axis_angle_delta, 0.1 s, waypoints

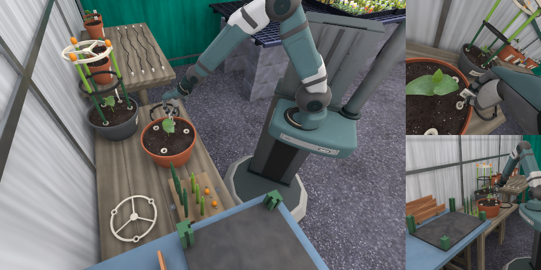R 185 -537 191, 11 1 -99, 5 -100 0, 2, tips 16 38 124, 24 54 125, 6 55 125. Base. Camera 756 -117 813, -61 -28 -74, -42 91 1

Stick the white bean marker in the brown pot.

position: 0.0 0.0 -0.1; rotation: -0.09 0.57 0.82 17.7; gripper: 0.0; thumb: 0.1 1.0 -0.3; index: -0.1 -0.4 -0.2; middle: 0.0 -0.5 -0.2
base: 0.0 0.0 0.0
